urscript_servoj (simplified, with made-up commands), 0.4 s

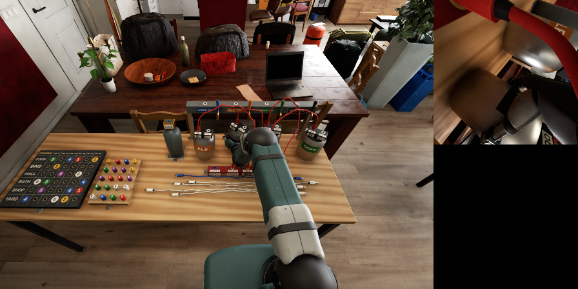R joints -6 79 78 -48 -84, 786 39 99, 78 -52 -33, 51 85 -13, 96, tips 21 -11 123, 23 115 119, 6 115 121. Torso joints 801. Base. Camera 22 172 949, 65 -1 -76, -1 -100 0
servoj([-0.0974, 1.3807, 1.3649, -0.8292, -1.4647])
rq_move(0)
set_thumb([0.021, -0.011, 0.123])
set_index([0.023, 0.115, 0.119])
set_middle([0.006, 0.115, 0.121])
set_torso([0.801])
set_base([0.000, 0.000, 0.0000])

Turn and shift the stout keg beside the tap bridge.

servoj([-0.1027, 1.3459, 1.4585, -0.8892, -1.4619])
rq_move(128)
set_thumb([0.016, 0.027, 0.124])
set_index([0.021, 0.087, 0.125])
set_middle([0.004, 0.096, 0.124])
set_base([0.000, 0.000, 0.0005])
